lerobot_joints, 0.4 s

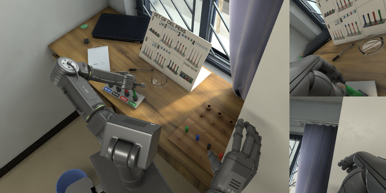R joints 54 143 14 123 -6 21 -153, 236 -120 1640, 53 74 -42, 65 -3 76, 81, tips 13 -10 103, 18 89 104, 3 90 105, -11 90 102, -24 88 86. L joints 42 112 -80 123 37 -51 106, 299 557 1009, 0 0 -100, -49 -87 0, 7, tips 12 -29 104, 20 -47 106, 6 -50 105, -8 -34 53, -18 -33 47. Torso joints 842. Base. Camera 5 -276 2165, 22 53 -82, 87 -49 -8
{"right_j1.pos": 54.4, "right_j2.pos": 143.1, "right_j3.pos": 14.1, "right_j4.pos": 123.2, "right_j5.pos": -6.0, "right_j6.pos": 21.5, "right_j7.pos": -153.2, "right_grip.pos": 100, "right_thumb_x.pos": 12.6, "right_thumb_y.pos": -10.4, "right_thumb_z.pos": 103.3, "right_index_x.pos": 17.7, "right_index_y.pos": 89.0, "right_index_z.pos": 104.3, "right_middle_x.pos": 3.3, "right_middle_y.pos": 89.6, "right_middle_z.pos": 105.3, "right_ring_x.pos": -10.5, "right_ring_y.pos": 89.9, "right_ring_z.pos": 102.2, "right_little_x.pos": -23.7, "right_little_y.pos": 87.9, "right_little_z.pos": 85.8, "left_j1.pos": 41.8, "left_j2.pos": 112.1, "left_j3.pos": -80.2, "left_j4.pos": 122.8, "left_j5.pos": 36.5, "left_j6.pos": -51.2, "left_j7.pos": 106.2, "left_grip.pos": 9, "left_thumb_x.pos": 12.3, "left_thumb_y.pos": -28.8, "left_thumb_z.pos": 104.3, "left_index_x.pos": 20.2, "left_index_y.pos": -47.5, "left_index_z.pos": 106.0, "left_middle_x.pos": 5.7, "left_middle_y.pos": -49.8, "left_middle_z.pos": 105.0, "left_ring_x.pos": -8.3, "left_ring_y.pos": -33.7, "left_ring_z.pos": 52.7, "left_little_x.pos": -18.3, "left_little_y.pos": -33.0, "left_little_z.pos": 47.4, "t1.pos": 842.3, "forward.pos": 0.0, "left.pos": 0.0, "turn_left.pos": 0.0}

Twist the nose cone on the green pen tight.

{"right_j1.pos": 54.4, "right_j2.pos": 143.1, "right_j3.pos": 14.1, "right_j4.pos": 123.2, "right_j5.pos": -6.0, "right_j6.pos": 21.4, "right_j7.pos": -153.2, "right_grip.pos": 100, "right_thumb_x.pos": 12.5, "right_thumb_y.pos": -10.3, "right_thumb_z.pos": 103.3, "right_index_x.pos": 17.8, "right_index_y.pos": 89.0, "right_index_z.pos": 104.3, "right_middle_x.pos": 3.3, "right_middle_y.pos": 89.6, "right_middle_z.pos": 105.3, "right_ring_x.pos": -10.6, "right_ring_y.pos": 89.9, "right_ring_z.pos": 102.2, "right_little_x.pos": -23.7, "right_little_y.pos": 87.8, "right_little_z.pos": 85.8, "left_j1.pos": 25.5, "left_j2.pos": 118.2, "left_j3.pos": -77.7, "left_j4.pos": 111.7, "left_j5.pos": 27.7, "left_j6.pos": 0.4, "left_j7.pos": 75.2, "left_grip.pos": 0, "left_thumb_x.pos": 12.8, "left_thumb_y.pos": -33.2, "left_thumb_z.pos": 103.0, "left_index_x.pos": 19.7, "left_index_y.pos": -44.4, "left_index_z.pos": 104.3, "left_middle_x.pos": 5.6, "left_middle_y.pos": -48.6, "left_middle_z.pos": 104.4, "left_ring_x.pos": -8.3, "left_ring_y.pos": -33.8, "left_ring_z.pos": 52.6, "left_little_x.pos": -18.1, "left_little_y.pos": -33.0, "left_little_z.pos": 47.3, "t1.pos": 842.3, "forward.pos": 0.1, "left.pos": 0.0, "turn_left.pos": 0.0}
